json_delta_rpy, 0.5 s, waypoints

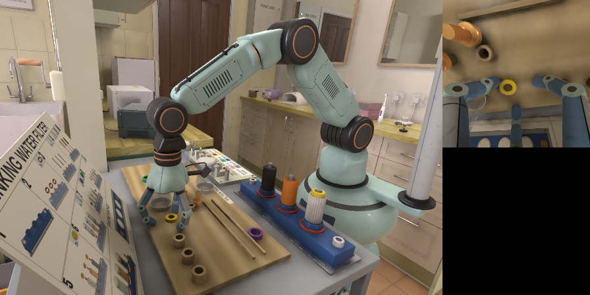R 553 -25 25, -2 -1 -100, 64 77 -2, 60, tips 0 -39 144, 33 19 143, -33 19 143. Base. Camera 719 475 382, -49 -82 -31, -87 50 6

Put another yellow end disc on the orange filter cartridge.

{"arm": {"position": {"x": 0.0, "y": 0.0, "z": -6.0}, "grip": 0.32, "thumb": {"thumb_x": 0.0, "thumb_y": 8.9, "thumb_z": -11.4}, "index": {"index_x": -5.4, "index_y": -2.8, "index_z": -10.6}, "middle": {"middle_x": 5.4, "middle_y": -2.8, "middle_z": -10.6}}}
